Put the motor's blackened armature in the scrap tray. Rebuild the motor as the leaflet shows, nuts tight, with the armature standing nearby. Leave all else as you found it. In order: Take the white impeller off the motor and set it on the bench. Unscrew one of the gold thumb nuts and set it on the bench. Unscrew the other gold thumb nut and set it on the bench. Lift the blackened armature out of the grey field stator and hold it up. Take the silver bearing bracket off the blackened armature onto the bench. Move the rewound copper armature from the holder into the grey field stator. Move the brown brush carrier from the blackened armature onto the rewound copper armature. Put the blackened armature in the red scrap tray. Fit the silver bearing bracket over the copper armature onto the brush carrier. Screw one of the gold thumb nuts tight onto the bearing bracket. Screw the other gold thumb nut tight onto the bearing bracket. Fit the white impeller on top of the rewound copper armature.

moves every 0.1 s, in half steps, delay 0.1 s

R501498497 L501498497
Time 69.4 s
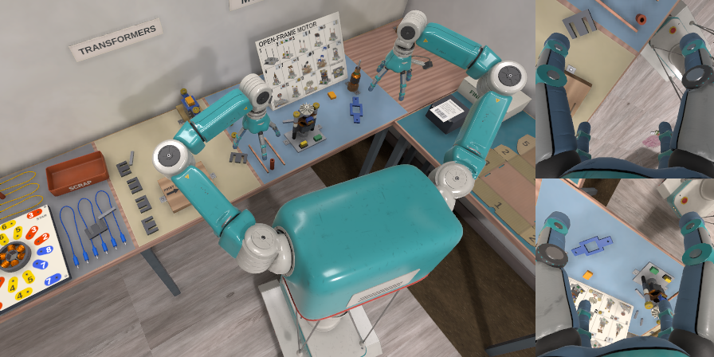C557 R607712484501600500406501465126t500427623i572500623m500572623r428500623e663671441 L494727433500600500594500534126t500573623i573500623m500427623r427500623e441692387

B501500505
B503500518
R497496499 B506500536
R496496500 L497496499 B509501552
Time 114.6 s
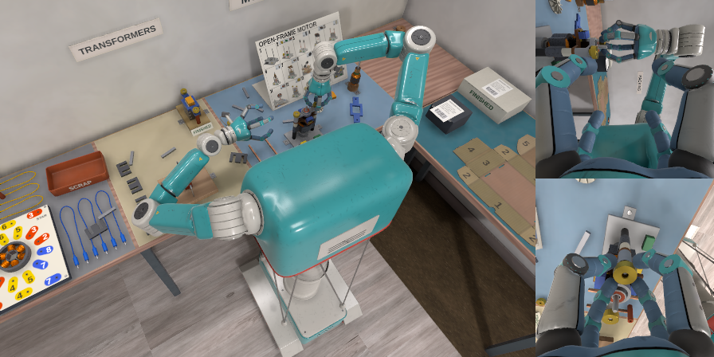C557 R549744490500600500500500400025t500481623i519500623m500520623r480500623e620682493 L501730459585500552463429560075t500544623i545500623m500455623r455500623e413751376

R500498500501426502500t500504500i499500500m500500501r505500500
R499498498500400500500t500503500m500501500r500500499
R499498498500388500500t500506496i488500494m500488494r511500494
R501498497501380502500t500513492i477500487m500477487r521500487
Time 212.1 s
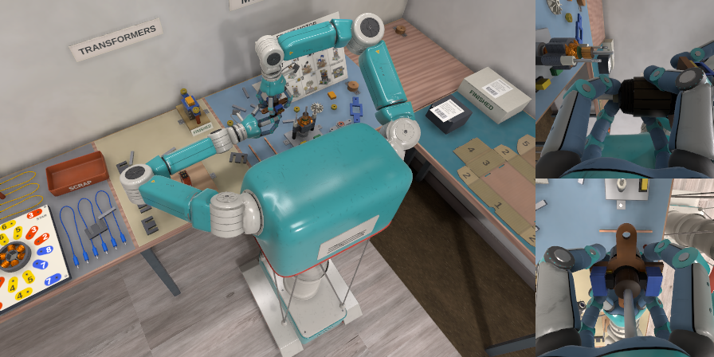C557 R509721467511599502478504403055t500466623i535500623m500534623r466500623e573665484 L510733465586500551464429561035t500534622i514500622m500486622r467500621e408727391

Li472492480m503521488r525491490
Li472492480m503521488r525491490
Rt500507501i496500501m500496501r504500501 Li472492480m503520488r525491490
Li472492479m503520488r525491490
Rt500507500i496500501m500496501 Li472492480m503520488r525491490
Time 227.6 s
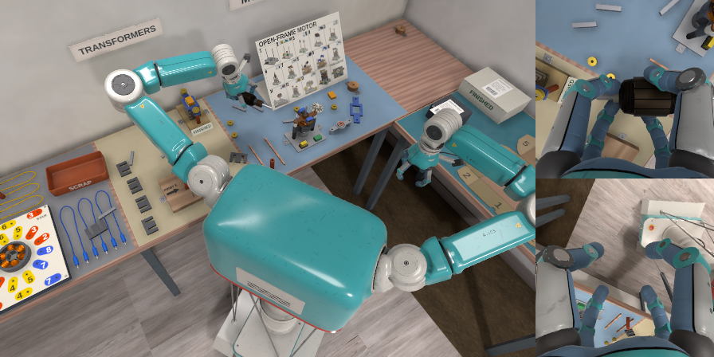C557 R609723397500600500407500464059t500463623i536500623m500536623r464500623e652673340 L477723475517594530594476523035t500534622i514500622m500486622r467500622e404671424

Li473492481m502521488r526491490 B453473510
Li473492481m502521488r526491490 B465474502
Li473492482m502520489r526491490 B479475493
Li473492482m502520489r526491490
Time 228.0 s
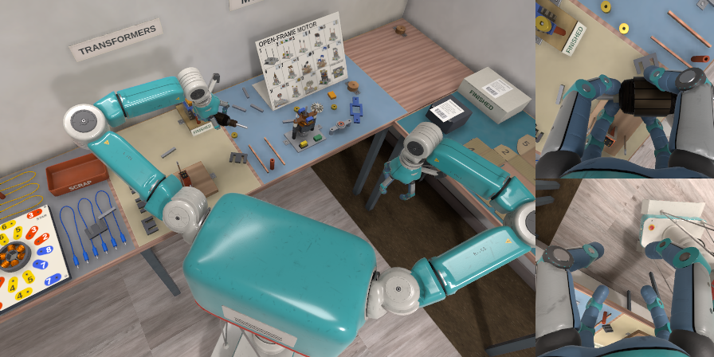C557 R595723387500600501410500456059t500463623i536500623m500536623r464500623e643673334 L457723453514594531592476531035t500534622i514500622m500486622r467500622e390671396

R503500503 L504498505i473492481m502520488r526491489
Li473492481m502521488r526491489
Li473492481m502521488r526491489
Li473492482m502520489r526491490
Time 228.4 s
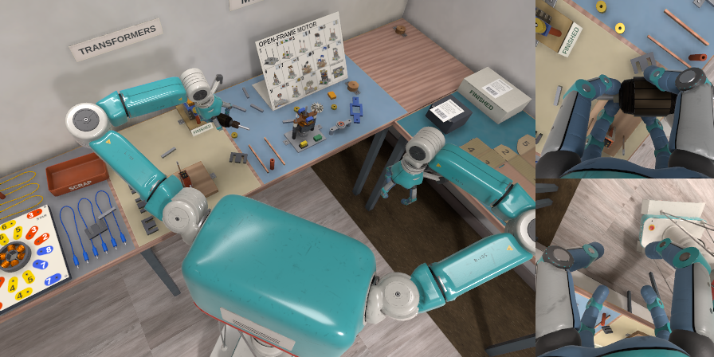C557 R597724384500600500409500459059t500463623i536500623m500536623r464500623e642673328 L461723454515594530593476529035t500534622i514500622m500486622r467500622e391671398

Li473492482m502520489r526491490
Li473492482m502520489r526491490
Li473492481m502521488r526491489
Li473492482m502521488r526491490
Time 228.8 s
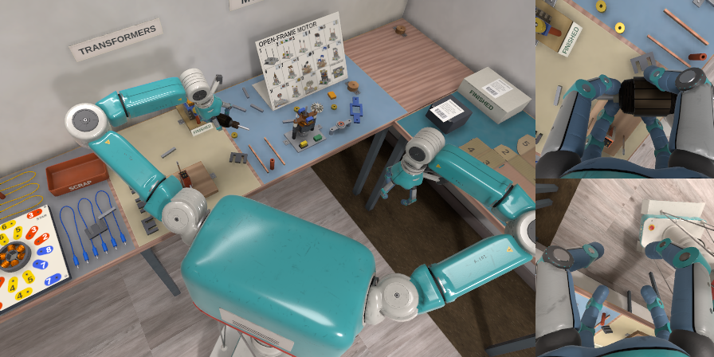C557 R596724384500600500409500459059t500463623i536500623m500536623r464500623e642673328 L461723454515594530593476529035t500534622i514500622m500486622r467500622e391671398

Li473492481m502521488r526491489
L492496497i473492482m502520489r526491490 B500500500
L479496496500496500500i473492482m502520489r526491490
L453498491497490499500i473492482m502520489r526491490
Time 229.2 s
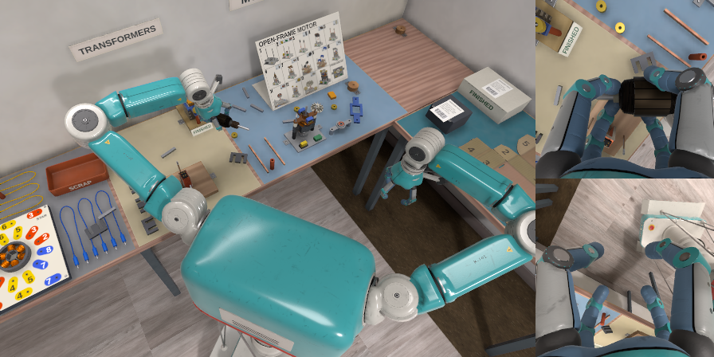C557 R596723384500600500409500459059t500463623i536500623m500536623r464500623e643673328 L460723453515594530593476529035t500534622i514500622m500486622r467500622e391672398

L421498484497486499500i473492481m502521488r526491489
L396500481497482499500i473492482m502521488r526491490
L383502482498480501500i473492481m502520488r526491489
L378502480498478501500i473492482m502520489r526491490
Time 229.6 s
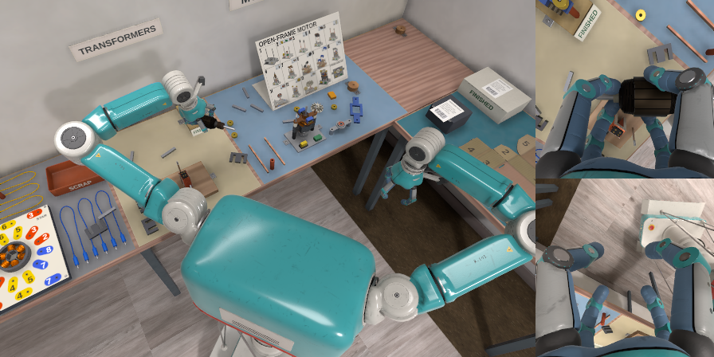C557 R596723384500600500409500459059t500463623i536500623m500536623r464500623e643673328 L445724451512594531589476538035t500534622i514500622m500486622r467500622e382683390

L377500478498478501500i473492482m502520489r526491490
L375502479496478501500i473492481m502520488r526491489
L374502481496476501500i473492481m502521488r526491489
L376502481498476501500i473492481m502520488r526491489e487532436
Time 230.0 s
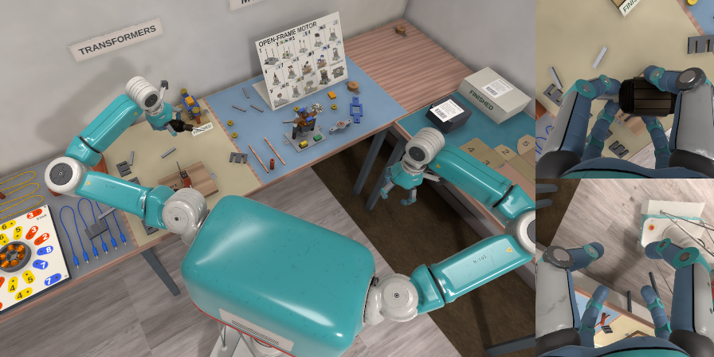C557 R596723384500600500409500459059t500463623i536500623m500536623r464500623e642673328 L418725447507595531582477552035t500534622i514500622m500486622r467500622e374699376

Re500500500 L376500481500478500500i473492482m502520489r526491490e488510434
L373500480501478502500i474492482m502520489r526491490e493494434
L375500479501476502500i474492481m502520488r526491489e496496448
L378500480501478502500i473492482m502521488r526491489e498508464
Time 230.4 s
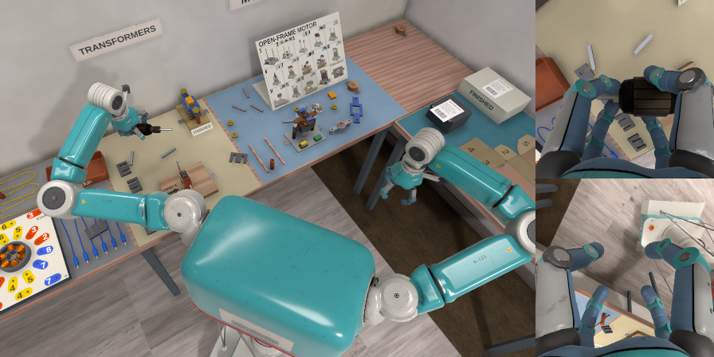C557 R596724384500600500409500459059t500463623i536500623m500536623r464500623e642673328 L391726443501595531572478566035t500534622i514500622m500486622r467500622e371703362

L376502481501478502500i474492482m502521488r526491489e500508472
L379508482500478500500i474492482m502520489r526491490e500504478
L385512481500478500500i474492482m502520489r526491490e500504489
L393520480501480502500i474492482m502520488r526491489e500506494
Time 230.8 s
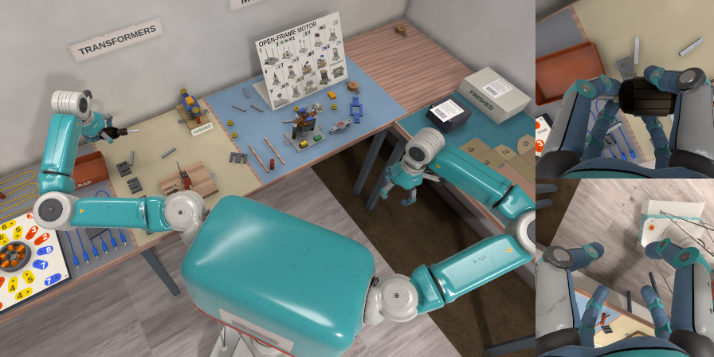C557 R596723384500600500409500459059t500463623i536500623m500536623r464500623e642673328 L365728440496595531560478577035t500534622i514500622m500486622r467500622e371704356

L398530483501482502500i474492482m502521488r526491489e500506496
L406534486503482501500i474492482m502521488r526491489e500504500
L414540485503484501500i474492482m502520488r526491489e500506500
L421544486503486501500i474492482m502520489r526491490
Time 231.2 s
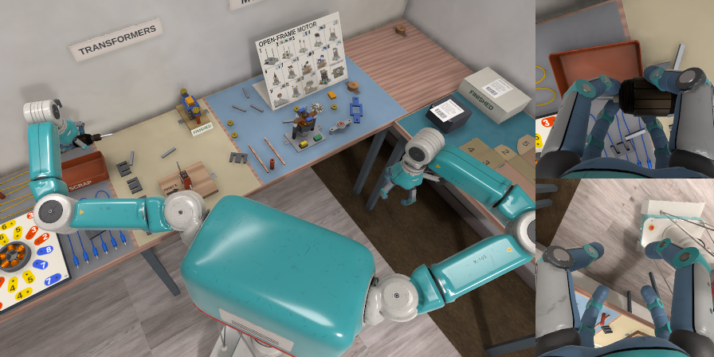C557 R596724384500600500409500459059t500463623i536500623m500536623r464500623e642673328 L342735436491595530549478584035t500534622i514500622m500486622r467500622e371705355

L428548488503488501500i474492482m502520488r526491489e500494506
L433552488503488501500i474492482m502521488r526491489e498482512
L435550489503488501500i474492482m502521488r526491489e500490517
L446540489503490501500i474492482m502520488r526491489e499500520
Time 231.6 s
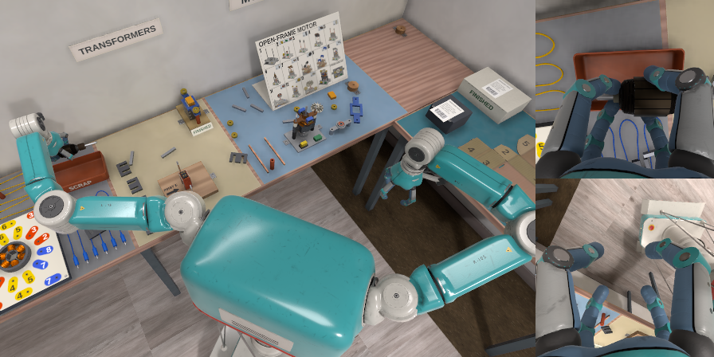C557 R596724384500600500409500459059t500463623i536500623m500536623r464500623e642673328 L326746434488594531541477588035t500534622i514500622m500486622r467500622e371704356

L462530491500492500500i474492482m502520489r526492490
L479514496i474492482m502520488r526492489
L492504497i474492482m502520488r526492489
Li474492482m502520488r526492489
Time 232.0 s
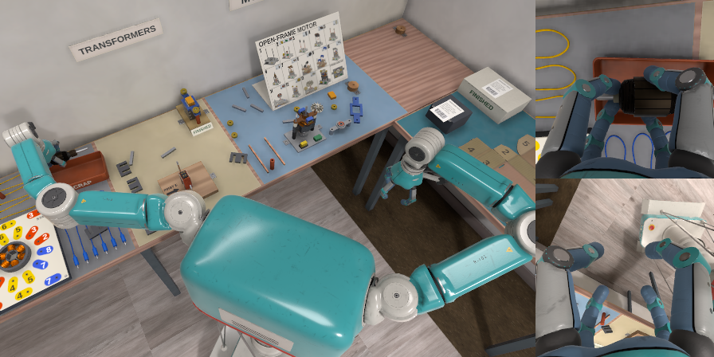C557 R596723384500600500409500459059t500463623i536500623m500536623r464500623e642673328 L317754433485594530536477590035t500534622i514500622m500486622r467500622e371704360

L500494500502500499500i474492482m502520489r526492489
Li474492482m502520489r526492489
Li474492482m502520489r526492489
L503502497i474492482m501520488r526492489
L509512494501502502500i474492482m501520488r526492489
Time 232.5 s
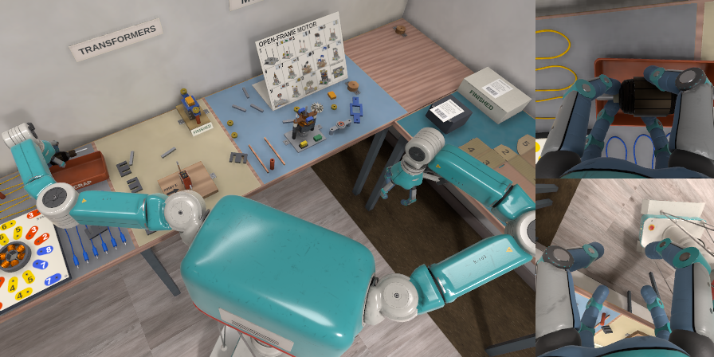C557 R596723384500600500409500459059t500463623i536500623m500536623r464500623e642673328 L317754433485594531535476590035t500534622i514500622m500486622r467500622e371704360

L513522490499502503500i474492482m501520488r526492489
L517532489498504505500i474492482m501520489r526492489e498502479
L517540489498504505500i474492482m501520489r526492489e499496481
L513540490499504503500i474492482m501520489r526492489e501490487
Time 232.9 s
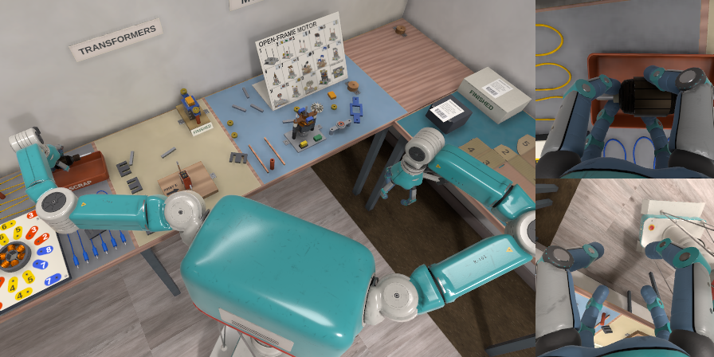C557 R596723384500600500409500459059t500463623i536500623m500536623r464500623e642673328 L319759431483594530538478590035t500534622i514500622m500486622r467500622e371706357

L506536493i474492482m501520488r526492489e501490497
L501530497i474492482m501520488r526492489e500490506
L499524498i474492482m501520488r526492489e499494509
L501518497i474492482m501520489r526492489e500502504
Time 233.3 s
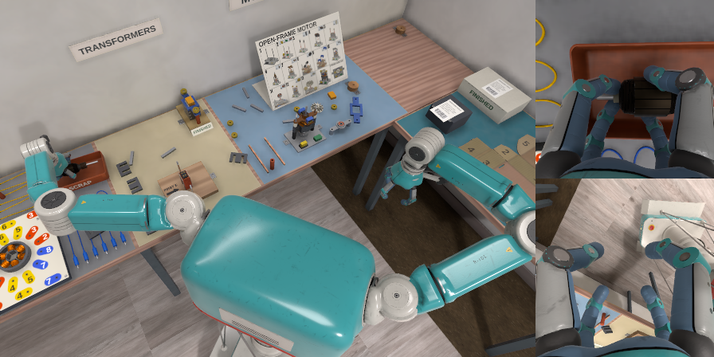C557 R596723384500600500409500459059t500463623i536500623m500536623r464500623e642673328 L321768430483594530539479589035t500534622i514500622m500486622r467500622e371703356

L503512501i474492482m501520489r526492489e500506504
L500510500i474492482m501520489r526492489e500506504
L499506498i474492482m501520488r526492489
L499500498i474492482m501520488r526492489
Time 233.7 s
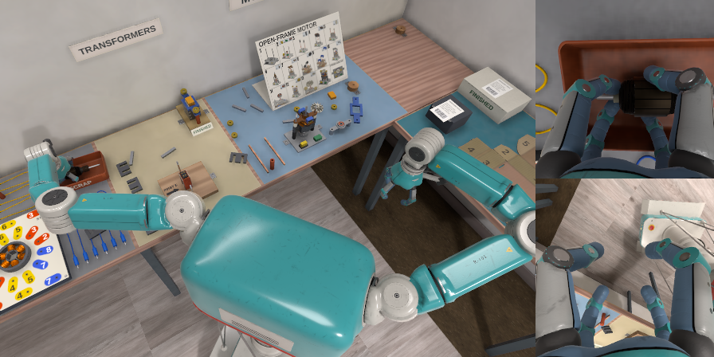C557 R596724384500600500409500459059t500463623i536500623m500536623r464500623e642673328 L321773430483594529539479590035t500534622i514500622m500486622r467500622e371704357

Li474492482m501520488r526492489
Li474492482m501520489r526492489
Li474492482m501520489r526492489
Li474492482m501520489r526492489
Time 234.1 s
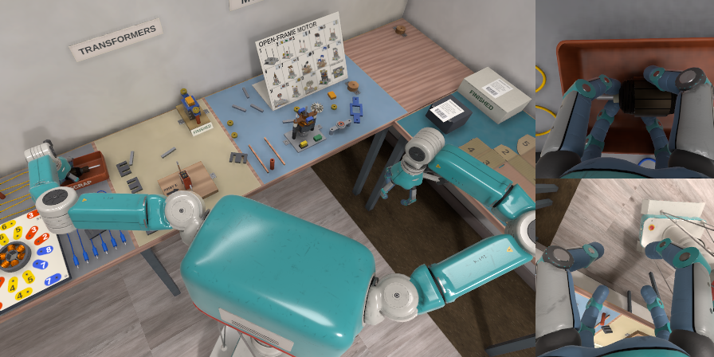C557 R596723384500600500409500459059t500463623i536500623m500536623r464500623e642673328 L321773430483594530539479589035t500534622i514500622m500486622r467500622e371704357

L501498497i474492482m501520488r526492489
L502502499i474492482m501520488r526492489
L502502499i474492482m501520488r526492489
L499496498i474492482m501520488r526492489
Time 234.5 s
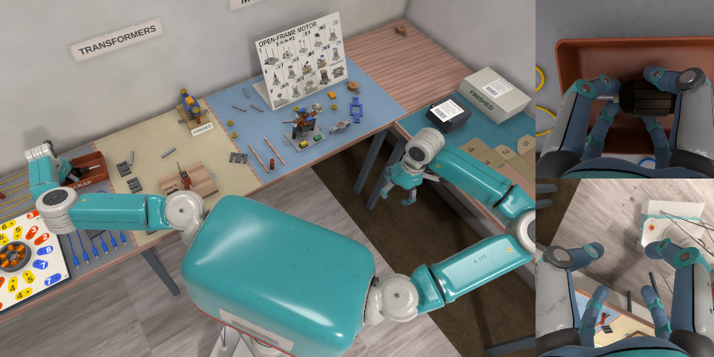C557 R596723384500600500409500459059t500463623i536500623m500536623r464500623e642673328 L321774430483594530539479590035t500534622i514500622m500486622r467500622e371705357

Li474492482m501520489r526492489
Li474492482m501520489r526492489
Li474492482m501520489r526492489
Li474492482m501520488r526492489
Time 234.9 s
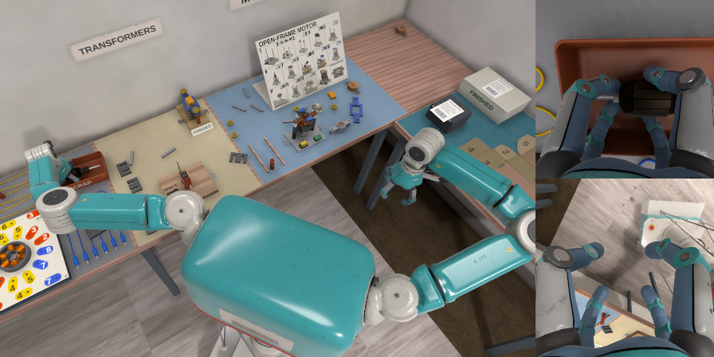C557 R596723384500600500409500459059t500463623i536500623m500536623r464500623e642673328 L321774430483594529539479590035t500534622i514500622m500486622r467500622e371705357

Li474492482m501520488r526492489
Lt500485495i474493483m501520489r526493490
Lt500493498i487497493m501510495r513497496
Lt500501500i500500501m500500501r500500501
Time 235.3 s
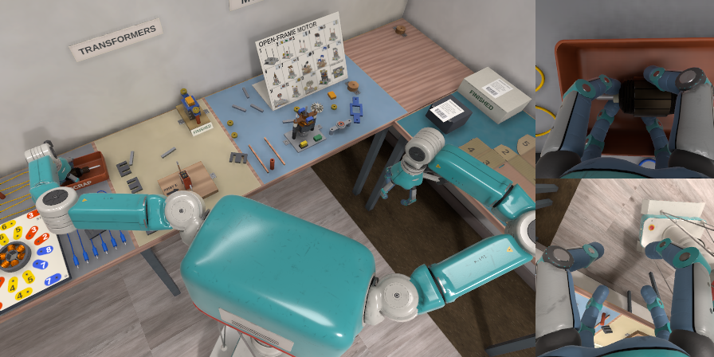C557 R596723384500600500409500459059t500463623i536500623m500536623r464500623e642673328 L321774430483594530539479590035t500534622i514500622m500486622r467500622e371705357

Lt500502500i501500500m500498500r498500500
Lt500502500i502500500m500497500r498500500
Lt500503500i503500499m500497499r497500499
Lt500506500i511500499m500489499r494500500
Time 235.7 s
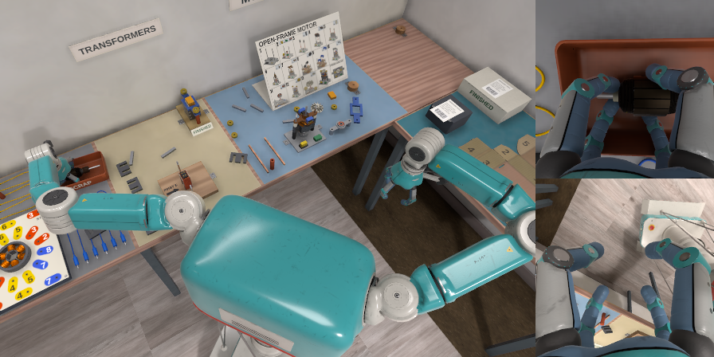C557 R596723384500600500409500459059t500463623i536500623m500536623r464500623e642673328 L321774430483594530539479589041t500537623i516500623m500483623r464500622e371705357

Lt500507500i522500499m500478499r492500500
Lt500503500i518500500m500482500r495500501
Lt500498500i512500501m500488501r496500501
Lt500495501m500496501
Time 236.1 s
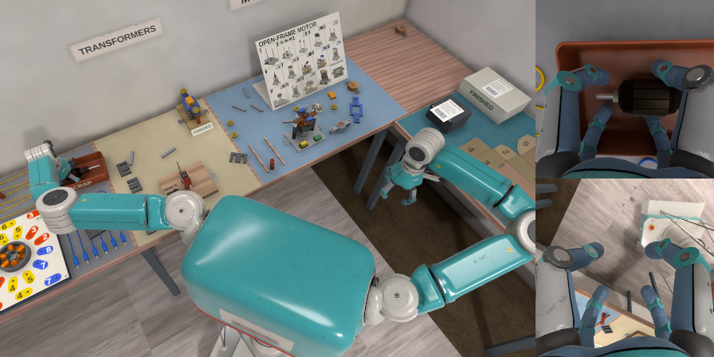C557 R596723384500600500409500459059t500463623i536500623m500536623r464500623e642673328 L321774430483594530539479589063t500543623i532500622m500467622r458500622e371705357

Lt500494501r500500501
Lt500496500
L500498500r501500500
hold
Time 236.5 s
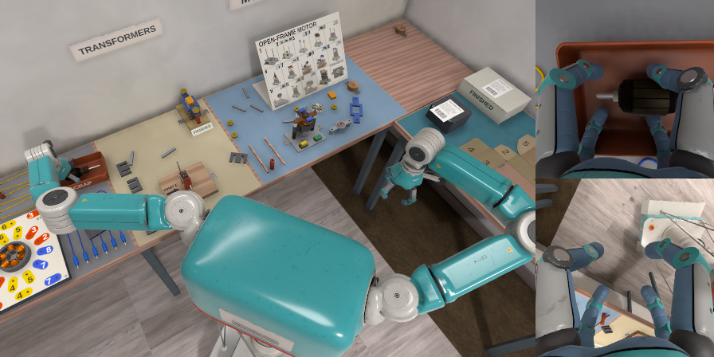C557 R596723384500600500409500459059t500463623i536500623m500536623r464500623e642673328 L321774430483594530539479589061t500538623i537500623m500463623r457500623e371705357

hold
L500496500501500502500
hold
L499496498r501500500
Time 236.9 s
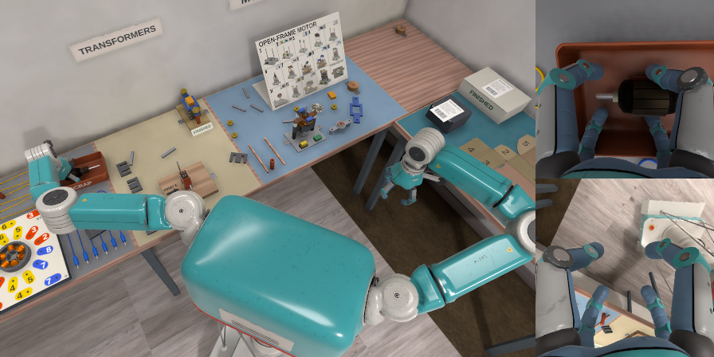C557 R596723384500600500409500459059t500463623i536500623m500536623r464500623e642673328 L321774430483594530539479589061t500537623i537500623m500463623r457500623e371704357

L499492498r503500500
L500482500r505500500
L500472500r505500500
L500464500e500474500
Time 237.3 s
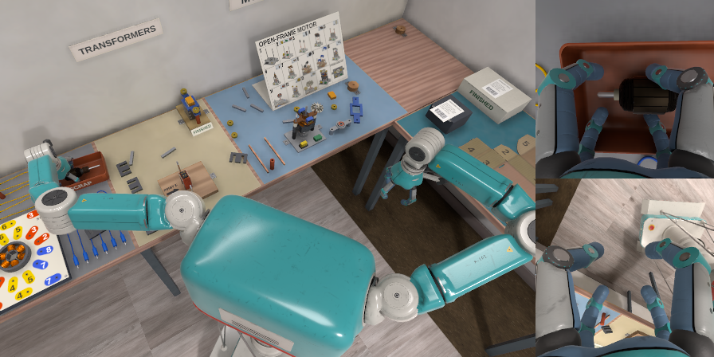C557 R596723384500600500409500459059t500463623i536500623m500536623r464500623e642673328 L321771430482594530539479589060t500537623i537500623m500463623r460500623e371703356

L500454500e500468500
L500444500
L506426500
L516404502499502498500
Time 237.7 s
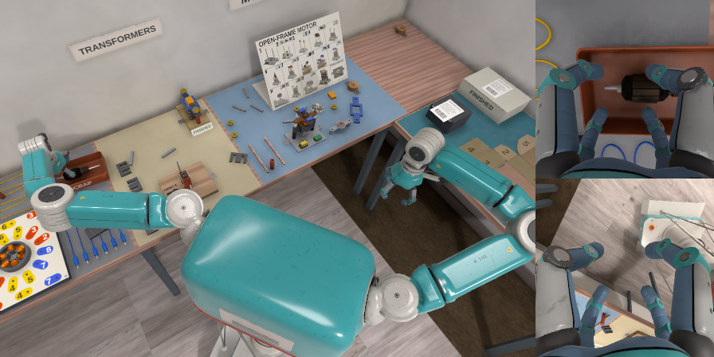C557 R596723384500600500409500459059t500463623i536500623m500536623r464500623e642673328 L321761430482594530540479589060t500537623i537500623m500463623r463500623e372696355

L542402507499508498500e504472479
L572418512497514499500e506480472
L597442517497518499500e506484472
L613464519497520499500e504486479
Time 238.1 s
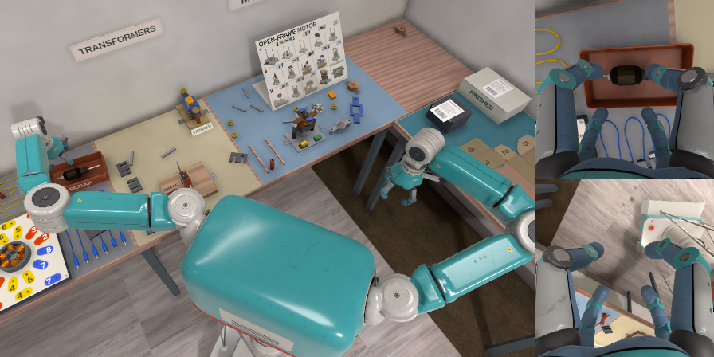C557 R596724384500600500409500459059t500463623i536500623m500536623r464500623e642673328 L330744432485594530545480587060t500537623i537500623m500463623r463500623e372692351

L620474521499520496500e503490486
L620478521499522496500e502492495
L620478521499522496500e501494504
L623478522499522496500e500494511
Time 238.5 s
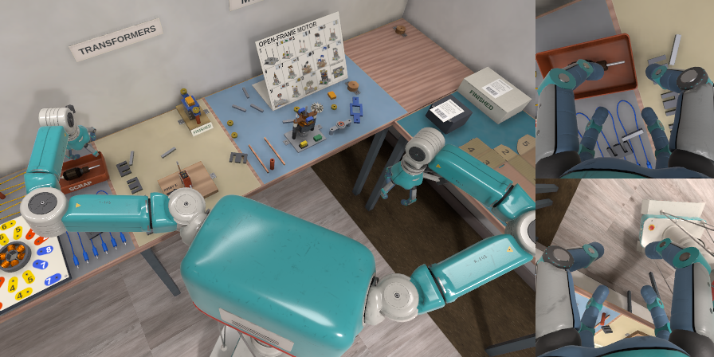C557 R596723384500600500409500459059t500463623i536500623m500536623r464500623e642673328 L355738436490595530557480580060t500537623i537500623m500463623r463500623e373689348

L623476522499522496500e498494522
L623476522499522498500e498496533
L623476522499522498500
L622478520499522498500
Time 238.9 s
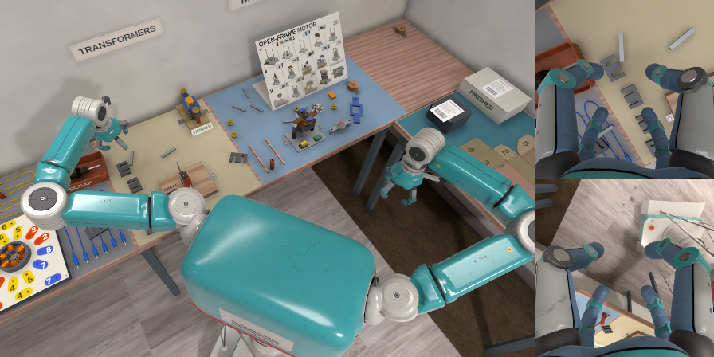C557 R596723384500600500409500459059t500463623i536500623m500536623r464500623e642673328 L382734440496595530569481570060t500537623i537500623m500463623r463500623e373688352

L620478521501522497500
L620478521500522496500
L622476520500522496500
L622476520501522497500
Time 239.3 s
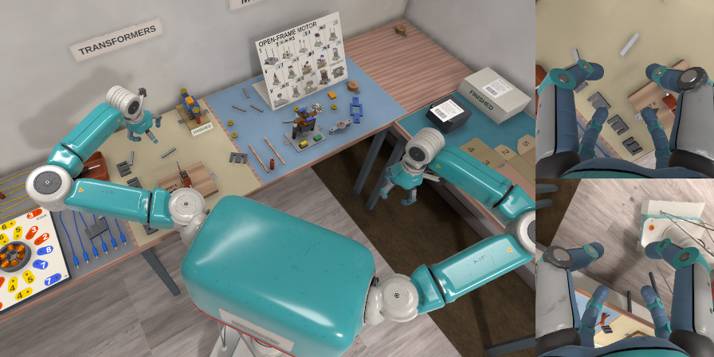C557 R596723384500600500409500459059t500463623i536500623m500536623r464500623e642673328 L408729445502595530579480558060t500537623i537500623m500463623r463500623e374685364

L615478519501522497500
L602480517501518497500
L579484514502514499500
L552488507502510499500
